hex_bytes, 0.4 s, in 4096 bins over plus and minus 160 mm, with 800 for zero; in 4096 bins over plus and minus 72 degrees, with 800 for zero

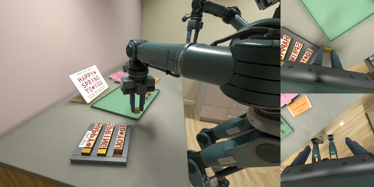R 335 61 919, 0 100 0, 64 0 77, 110. L -4 266 426, 0 100 0, 95 0 32, 23. Base. Camera 338, 1 43 90, 100 -3 0

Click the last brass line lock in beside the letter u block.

8008008008008008000002EB4848137FF7FF98EE47800800800
